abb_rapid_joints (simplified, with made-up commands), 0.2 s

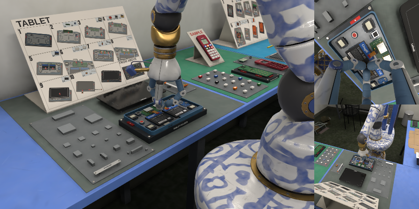R joints -29 23 -37 122 23 41 37, 438 -14 46, 1 3 -100, 49 -87 -2, 6, tips 0 -10 131, 9 5 132, -10 6 131. Torso joints 412. Base. Camera -84 497 419, 65 -61 -45, -68 -73 -1
MoveAbsJ [-29.1,22.6,-37.2,122.0,22.9,41.4,37.3], v10, fine, tool0;
g_MoveTo 5.9;
Set_thumb [0.0,-10.5,131.5];
Set_index [8.8,5.3,131.6];
Set_middle [-10.5,6.0,131.5];
Set_torso [412.3];
Set_base [0.0,0.0,0.0];

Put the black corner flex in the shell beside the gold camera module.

MoveAbsJ [-21.5,25.6,-36.6,117.8,24.2,42.9,30.3], v300, fine, tool0;
g_MoveTo 5.5;
Set_thumb [0.0,-10.3,131.4];
Set_index [8.2,4.4,130.8];
Set_middle [-10.0,6.0,131.4];
